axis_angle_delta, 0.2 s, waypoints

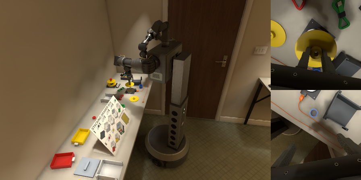R 406 -198 228, 0 0 -100, 93 -36 0, 110. L 510 -16 112, 0 0 -100, 69 -72 0, 29. Base. Camera -529 1244 1068, 51 -67 -54, -82 -56 -8

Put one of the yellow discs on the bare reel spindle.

right position: 0.0 0.0 0.0; rotation: 0.98 0.16 -0.08 0.1
left position: -0.1 -0.1 -1.3; rotation: -0.47 -0.87 -0.17 0.3; gripper: 0.0
base: 0.0 0.0 0.0
